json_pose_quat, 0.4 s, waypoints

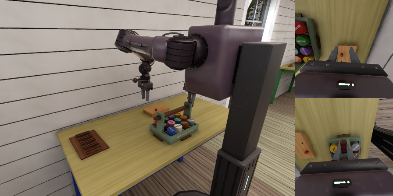R 276 -135 161, 0 5 -100, -100 0 0, 16. L 525 46 153, 0 0 -100, 100 0 0, 36. Base. Camera -340 669 575, 75 -55 -37, -60 -80 0
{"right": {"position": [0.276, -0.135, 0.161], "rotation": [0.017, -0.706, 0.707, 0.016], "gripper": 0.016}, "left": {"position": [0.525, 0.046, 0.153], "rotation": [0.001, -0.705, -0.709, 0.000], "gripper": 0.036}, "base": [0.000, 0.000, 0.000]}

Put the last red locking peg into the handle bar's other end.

{"right": {"position": [0.275, -0.135, 0.162], "rotation": [0.018, -0.707, 0.707, 0.017], "gripper": 0.000}, "left": {"position": [0.525, 0.017, 0.147]}}
